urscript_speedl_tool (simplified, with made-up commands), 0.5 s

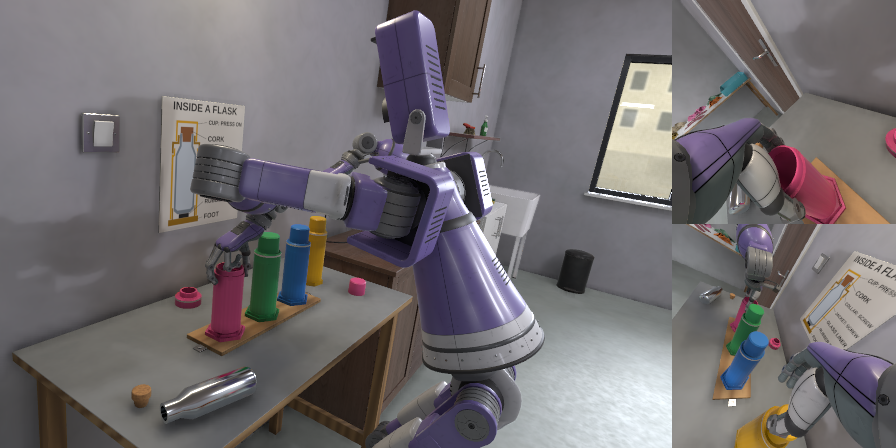R 17 275 1357, 0 100 0, -89 0 -45, 47, tips 15 16 124, 24 78 125, 6 78 125, -10 41 66. L -208 405 979, 0 100 0, 72 0 69, 70, tips 15 -4 124, 24 -89 125, 6 -89 126, -10 -40 66. Base. Camera 571, 3 24 97, 99 -13 0

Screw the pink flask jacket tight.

right: speedl(in_tool([0.000, 0.000, 0.000, 0.00, 0.00, 0.00]), a=5)
right: rq_move(131)
right: set_thumb([0.000, 0.000, 0.000])
right: set_index([0.000, 0.000, 0.000])
right: set_middle([0.000, 0.000, 0.000])
right: set_ring([0.000, 0.000, 0.000])
left: speedl(in_tool([0.000, 0.000, 0.000, 0.00, 0.00, 0.24]), a=5)
left: rq_move(122)
left: set_thumb([0.003, -0.060, -0.006])
left: set_index([-0.002, 0.031, 0.000])
left: set_middle([0.000, 0.033, -0.005])
left: set_ring([0.000, 0.000, -0.011])
set_base([0.000, 0.000, 0.000])
